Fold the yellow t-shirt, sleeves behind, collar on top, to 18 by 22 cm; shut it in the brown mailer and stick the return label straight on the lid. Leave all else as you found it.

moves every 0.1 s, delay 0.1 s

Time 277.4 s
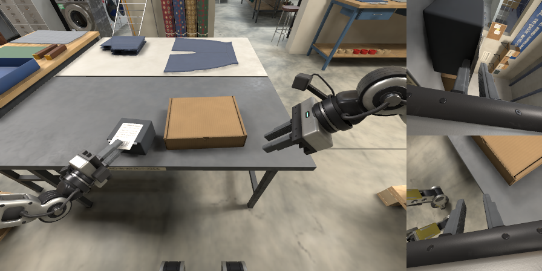C548 R539578314446582520535500594030e624542258 L434600332546500589500400500010e374544254 E500548

hold
hold
hold
L500498501495500501500
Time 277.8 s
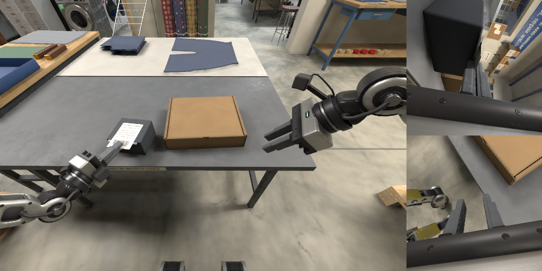C548 R539578314446582520535500594030e624542258 L433600332546500589500400500000e374543254 E500548

L500496501490500502500
L500494502490500501500
L500495502491500501500
L500495502492499501500
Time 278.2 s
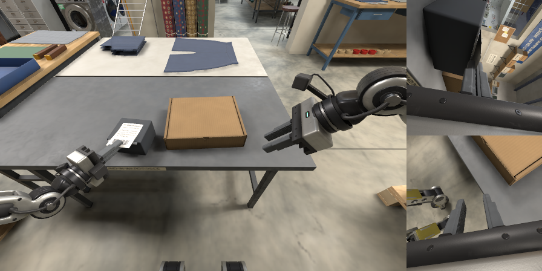C548 R539578314446582520535500594030e624542258 L433599332546510588501401511000e373540251 E500548

L501496502492500501500
L500496502492500501500
L500495502493500501500
L500494502493500501500
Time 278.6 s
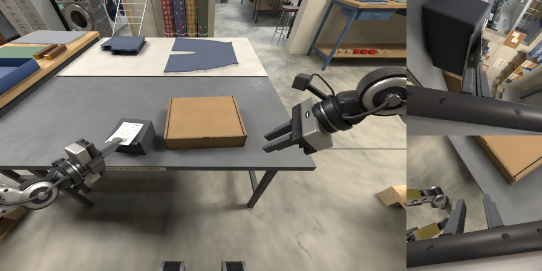C548 R539578314446582520535500594030e624542258 L433597333546521586503403522000e371537247 E500548

L501494502493500501500
L500494502494500501500
L501493502495500500500
L500494503495500500500
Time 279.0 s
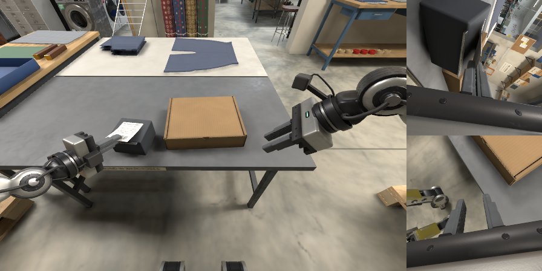C548 R539578314446582520535500594030e624542258 L434594334545530584504405532000e371535244 E500548

L500493503496500501500
L501493503497500501500
L501492503497500500500
L500493503
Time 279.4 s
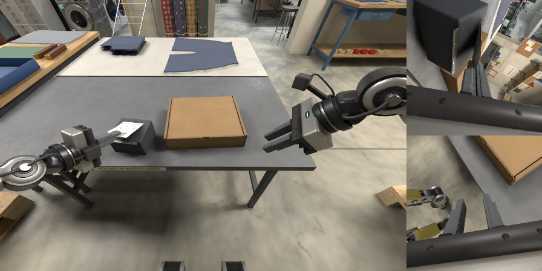C548 R539578314446582520535500594030e624542258 L434592335545536582505407538000e370533243 E500548

L500492503498500500500
L501492502
L501492502
L501492502
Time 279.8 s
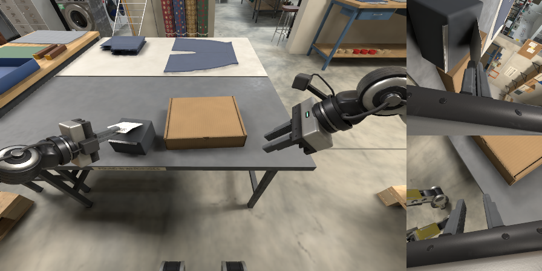C548 R539578314446582520535500594030e624542258 L434588336545538581505409540000e370532242 E500548

L500492503
L500495502
hold
hold
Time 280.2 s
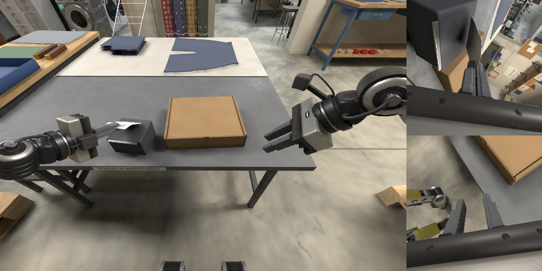C548 R539578314446582520535500594030e624542258 L434585337545538581505409540000e370532242 E500548

hold
R498500507 L505497501501500500500
R496499513500500500497 L510493503503500500500
R495499516 L512491504503499500500
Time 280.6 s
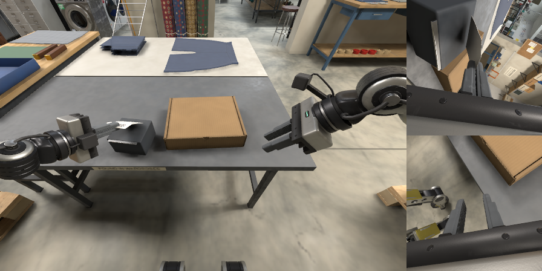C548 R539578315446582520535500594030e624542259 L435585337545538581505408540000e370532242 E500548

R495500516500500500496 L512491503503499500500
R495499516 L512491502503499500500
R495499517 L512492504503499499500
R497500520 L517495508502499499500
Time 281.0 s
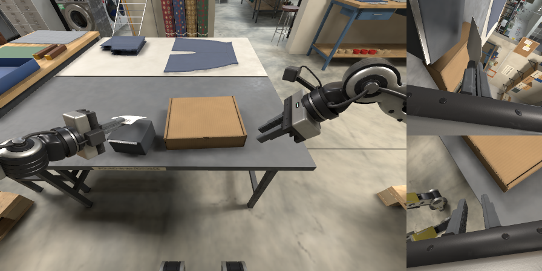C548 R537578322446582520535500594024e621545265 L440581339544534583504407536000e371532245 E500548

R498500524500500500495 L522498511501499500500e507499529
R498500526 L524500513500498500500e510498534
R498501526 L523500514500498500500e512498534
R498500526 L524500514500498500500
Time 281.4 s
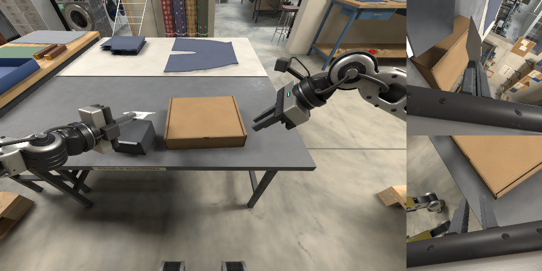C548 R535578332446582519535501594019e616547272 L449579343542532585503406534000e373532256 E500548

R498500526501500500495 L524499514500498500500
R498500525 L524500513500498500500
R498500525 L524500513500498500500
R498500526 L524500513500498500500
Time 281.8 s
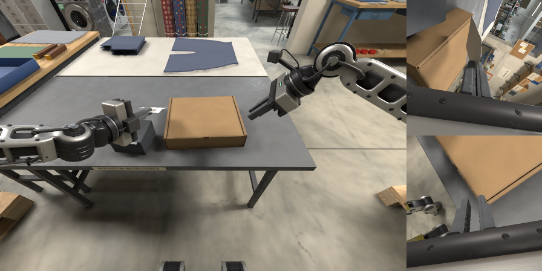C548 R535578343446582520535500594014e611548279 L459579349540532586502406534000e380532270 E500548

R498501526500500500495 L524500514500498500500
R494501525 L524502512500498500500
R490502524 L525503510500498500500e522501525
R488503524 L525504508500498500500e524502524
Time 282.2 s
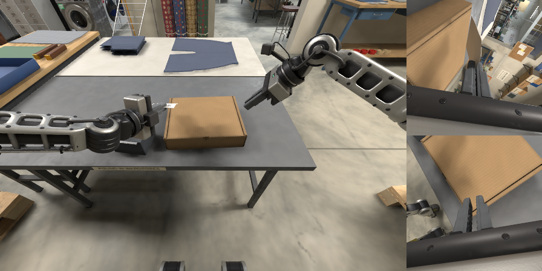C548 R533578354446582519534501594009e604548286 L469580355537532587501406534000e388533281 E500548

R488503525 L526504509500498500500e523502522
R488503524 L526505509500498500500
R488502524501501499503 L526504509500498500500
R489502524501501500503 L525504508500498500500
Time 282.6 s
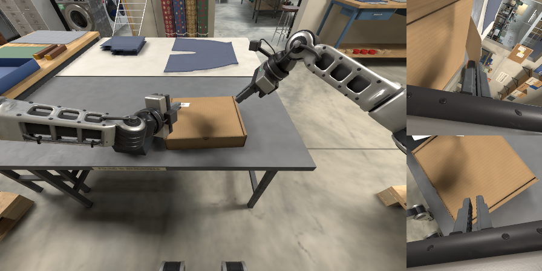C548 R528580364446582519534501594009e595548293 L480582359535532588500406534000e398534291 E500548

R488503525500500500494 L525504508500498500500
R488503525 L526504509500498500500
R488502524500500500495 L526504509500498500500e530503515
R488502524 L525504509500497500500
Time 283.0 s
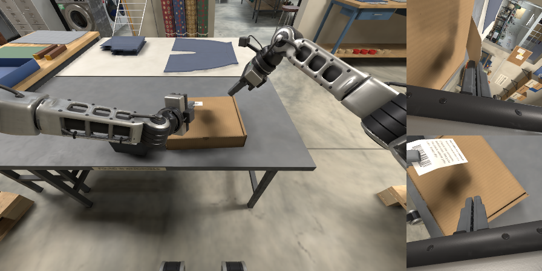C548 R523581375446582519534501594002e583546300 L491584362532532589499406534000e409537298 E500548

R489502523 L524503508
R493501514 L515502504
L505500501
hold
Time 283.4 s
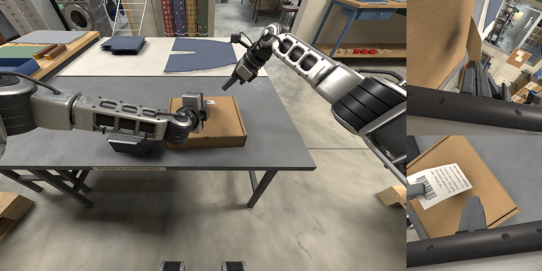C548 R518582383446582519534501594000e571542304 L501585366530532590498406534000e420539302 E500548

hold
R500501501
hold
R497501500 L500502500
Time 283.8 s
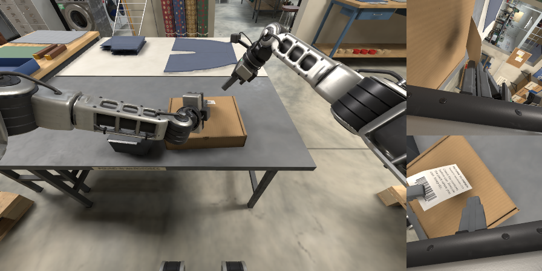C548 R519582384446582520535500594000e571542304 L501585366530532590498406534000e420539302 E500548

R494503499 L500506500
R491506499 L500509500
R490506499 L500509500
R490506499 L500508500
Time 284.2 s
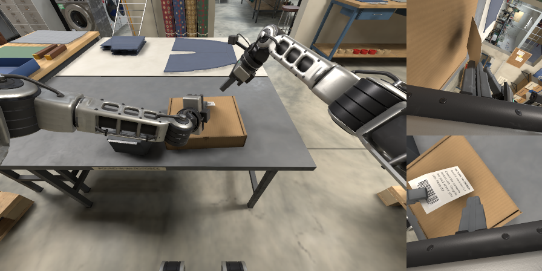C548 R516583383446582520535500594000e569543305 L501587366530532590498406534000e420540302 E500548

R490506499 L500508500
R490507499 L500509499
R488509499 L500508498
R486511499 L500508496
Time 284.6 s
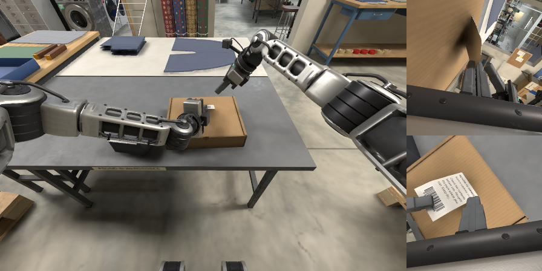C548 R512586383446582520535500594000e567544305 L501591366530532590498406534000e420543302 E500548

R485512498 L500508495
R486512498 L500508496
R486512499 L501507497
R487512499 L501508497
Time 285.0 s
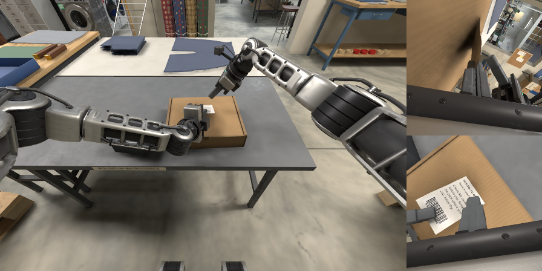C548 R506591382446582520535500594000e563546305 L501594364530532590498406534000e421545301 E500548

R486513499 L500508497e502502500
R489513499 L500506498
R493511499
R497510500
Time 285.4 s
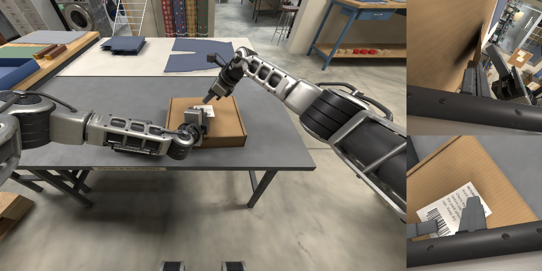C548 R500596382446582520535500594000e558548305 L501597363530532590498406534000e421547301 E500548

R498510500
R498509500
R499506501
R499504501
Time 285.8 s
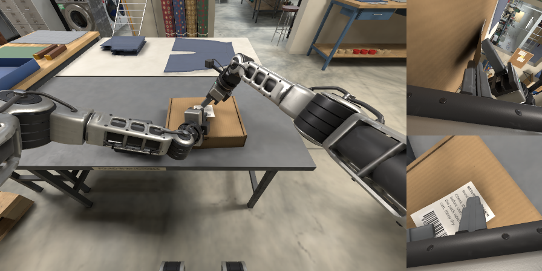C548 R499600382446582520535500594000e556550304 L501597363530532590499406534000e421546301 E500548

R500503500
R500503500
hold
hold
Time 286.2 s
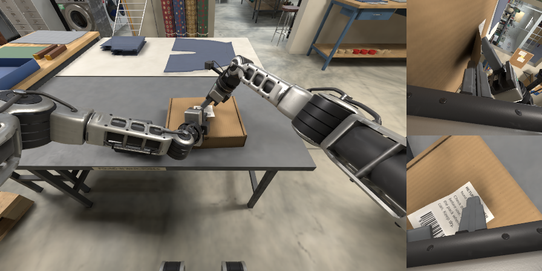C548 R499601382446582520535500594000e555550304 L501597363530533590499406535000e421546302 E500548

L500501499500499500510
L500500499500499500514
L500499499501500499500
L500498499
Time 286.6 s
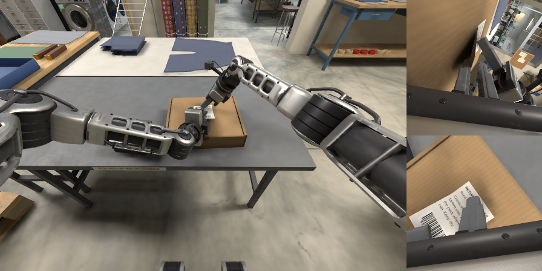C548 R499602382446582520535500594000e555550304 L501597363529533590499406535014e422546302 E500548

L499498494
L498499490
L499500489
L499500489500500500503
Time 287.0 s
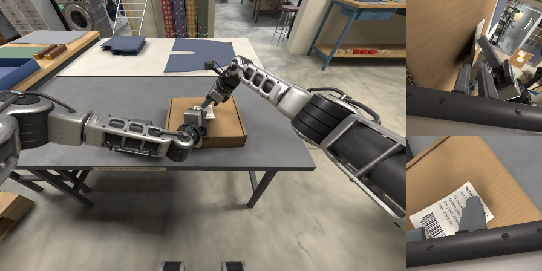C548 R499602382446582520535500594000e555550304 L501596361529532590498406534014e421547301 E500548

L499499489
L498499489500500500504
L493494486
L486488483500500500504e485491496
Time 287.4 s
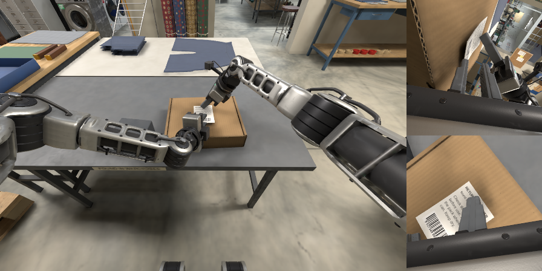C548 R499602382446582520535500594000e555550304 L500596356530532590498406534021e419547300 E500548

L483485482e482488495
L483485483500500500505
L484485483
L483484483500500500507
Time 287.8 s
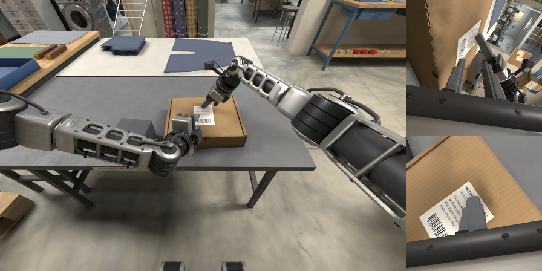C548 R499602382446582520535500594000e555550304 L494590348530532590498406534030e411543298 E500548

L479482485
L475480488500500500506
L474480490e473483483
L474479490500500500507e474482481
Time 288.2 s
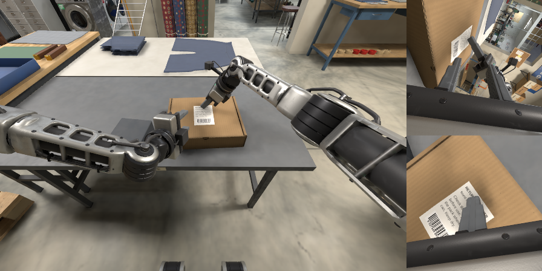C548 R499602382446582520535500594000e555550304 L485582341530532590498406534043e401539293 E500548

L474479490e473484477
L476481490e475487476
L485488494
L495496498
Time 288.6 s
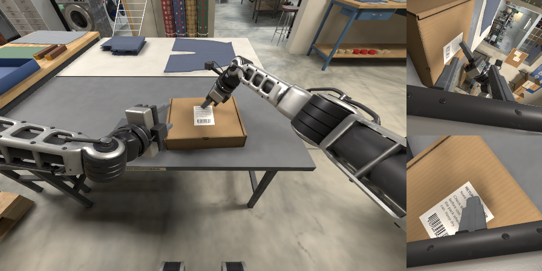C548 R499602382446582520535500594000e555550304 L474573337530532590498406534050e390532283 E500548

hold
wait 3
L500501501
hold
hold
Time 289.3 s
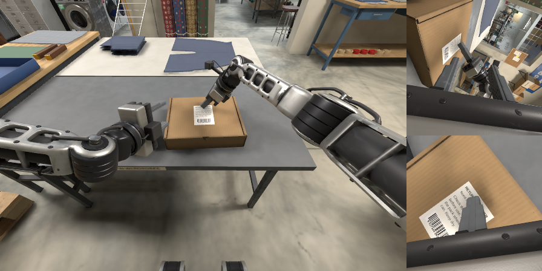C548 R499601382446582520535500594000e555550304 L472572336530532590498406534050e388531282 E500548

hold
R500496500500505499512 L496500501
R500491500500511499516 L491500502
R500492501500515500500 L488498503
R500497501499517500503 L486497504500499500503
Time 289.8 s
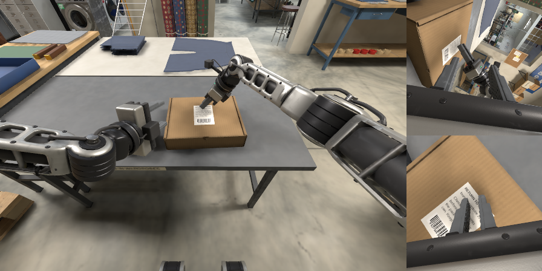C548 R499600382448582524542500591016e559550304 L471572337530532590498406535050e387530280 E500548

R499500502499517500500 L485498504
R500500502499518500503 L485498503500500500500
R500500502499518500500 L485498503
R500499502500518499504 L485498504
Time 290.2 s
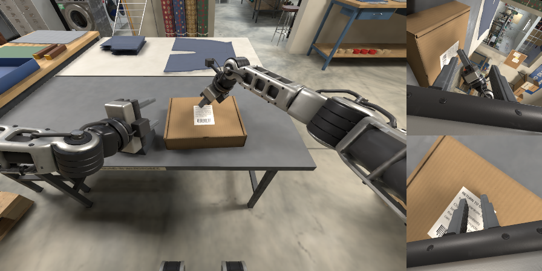C548 R499599383456583535563501577022e563551303 L465571338529532590498406535053e382529274 E500548

R500500502500518499500 L485498504
R501500502499518500504 L485498504500500500503
R500501501499518500500 L485498503e492497486
R500501501499518499503 L486499503e492497486
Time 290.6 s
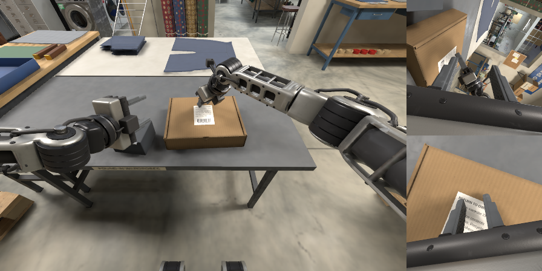C548 R499599384467583545582501558030e564550304 L458570340529532590498406534056e378529267 E500548

R500501501499518499500 L486498503e493498486
R501501501499518500504 L485498504e494499486
R501500501500518500500 L485498504
R501500500499518499503 L485498503500500500504
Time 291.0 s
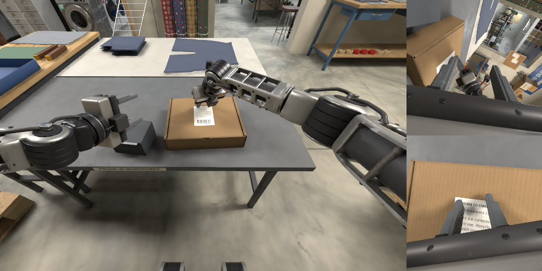C548 R499600384481584551594501534037e560550304 L452570341529532590498406535056e375529261 E500548

R500500500499518499500 L486498503
R501500500499516499500 L486498504
R501503500500510500500 L491499502
R500505500500504500500
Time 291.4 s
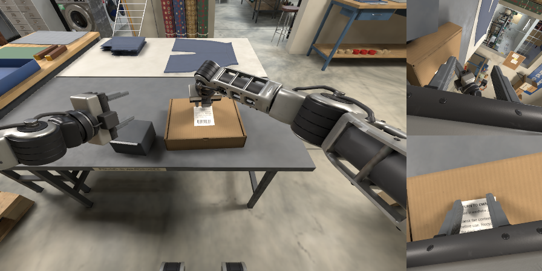C548 R500601384495585553600500509040e554549305 L446570343529532590498406535060e373529255 E500548

R500507500
R500506500
R500504500
R500502500
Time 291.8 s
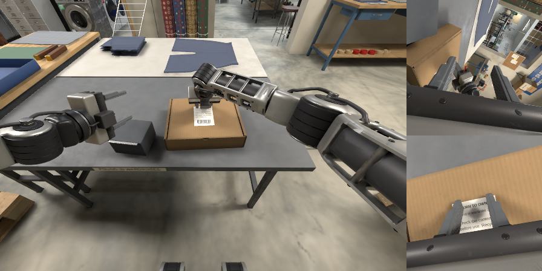C548 R500603384497585553600500505040e552550304 L445570343529532590498406535060e373529254 E500548

R500499499
R500495497
R500494488
R501497479
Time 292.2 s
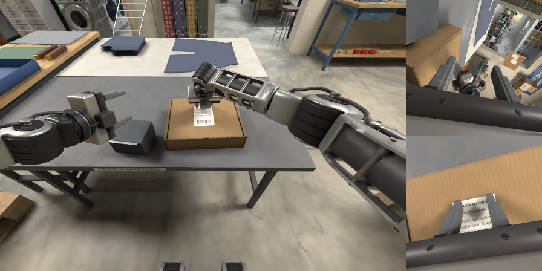C548 R500601383497585553600500505040e553550304 L445570343529532590498406535060e373529254 E500548

R502503483
R501505493
R500506498
R500505499
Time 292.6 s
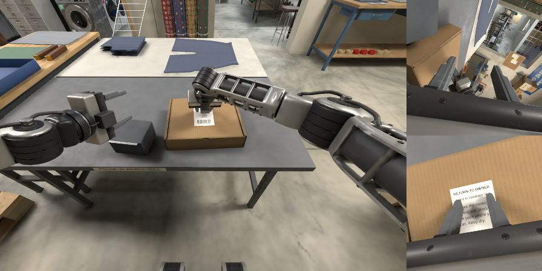C548 R500602377497585553600500505040e559551304 L445570343529532590498406535060e373529254 E500548

hold
hold
R500499499
R500495496
R501494486
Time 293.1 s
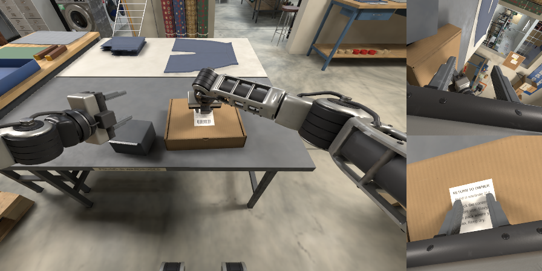C548 R500602377497585553600500506040e559551304 L445570343529532590498406535060e373529254 E500548

R502497478
R501502483
R500505494
R500506499
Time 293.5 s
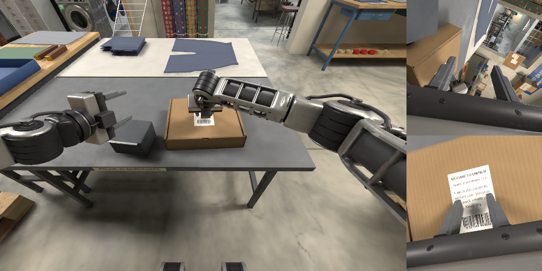C548 R500602370497585553600500506040e563552303 L445570343529532590498406535060e373529254 E500548

R500505499
hold
hold
R500498498
R500495496
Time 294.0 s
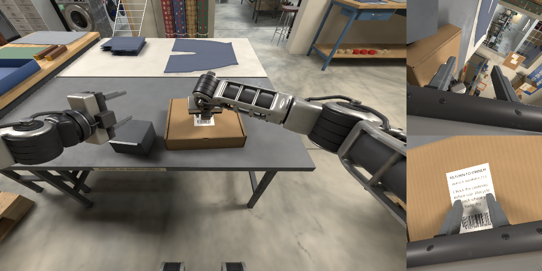C548 R501603370497585553600500505040e564553303 L445570343529532590498406535060e373529254 E500548

R501494487
R501497478
R501502483
R500505493
